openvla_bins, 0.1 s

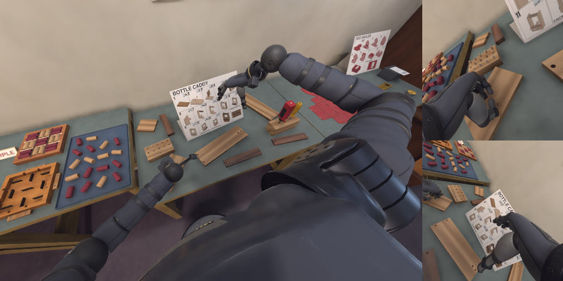R 88 -165 603, 0 56 83, -87 -41 28, 96, tips 15 -12 123, 21 106 124, 4 106 125, -13 107 122, -28 104 102. L -195 154 738, 1 56 83, 65 63 -43, 4, tips 16 -34 102, 18 -63 108, 6 -44 74, -10 -40 66, -21 -39 60. Base. Head -31 56. Camera 722, 0 -57 -82

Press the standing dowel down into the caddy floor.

128 128 128 128 128 128 255 128 128 128 128 128 128 128 128 128 128 128 128 128 128 128 128 128 128 128 128 128 26 128 129 129 128 128 128 128 128 128 128 128 128 128 128 128 128 128 128 128 128
